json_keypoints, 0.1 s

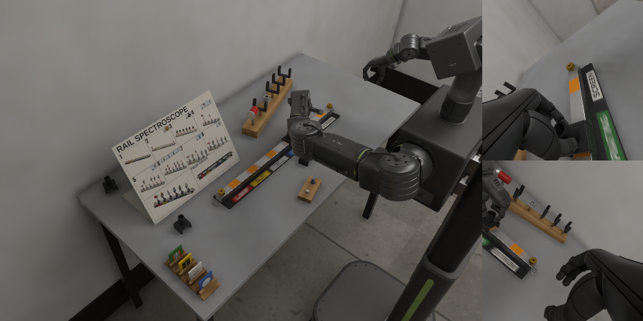R 438 -392 212, 0 0 -100, 100 0 0, 37, tips 13 15 105, 20 64 105, 6 64 105, -8 34 56, -18 33 50. L 575 -156 71, 0 -2 -100, -40 92 -2, 9, tips 13 -24 104, 13 -53 105, 5 -38 52, -9 -36 47, -18 -35 43. Base. Camera -100 952 1113, 48 -52 -71, -73 -68 -1
{"right": {"points": [438.4, -391.5, 331.7, 410.2, -391.5, 211.6, 466.7, -391.6, 211.7], "thumb": [12.7, 14.7, 104.8], "index": [20.1, 63.7, 105.0], "middle": [5.6, 64.1, 105.5], "ring": [-8.4, 33.9, 55.6], "little": [-17.8, 32.7, 50.1]}, "left": {"points": [574.2, -153.5, 190.9, 569.0, -142.9, 70.6, 580.4, -169.5, 71.3], "thumb": [12.8, -24.2, 104.1], "index": [13.2, -53.0, 105.4], "middle": [5.5, -38.3, 52.4], "ring": [-8.8, -35.6, 47.0], "little": [-18.3, -35.2, 42.6]}, "base": [0.0, 0.0, 0.000]}

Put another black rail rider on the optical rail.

{"right": {"points": [438.2, -391.1, 331.8, 410.0, -391.3, 211.8, 466.6, -391.3, 211.8], "thumb": [12.8, 14.7, 104.9], "ring": [-8.5, 34.2, 55.3], "little": [-17.5, 32.6, 50.1]}, "left": {"points": [574.3, -153.2, 183.9, 570.9, -146.7, 63.7, 578.8, -165.1, 64.1], "thumb": [13.8, -38.4, 100.2], "index": [15.3, -38.9, 101.0], "middle": [5.5, -37.9, 52.8], "ring": [-9.0, -35.7, 47.0], "little": [-17.9, -35.2, 42.4]}}
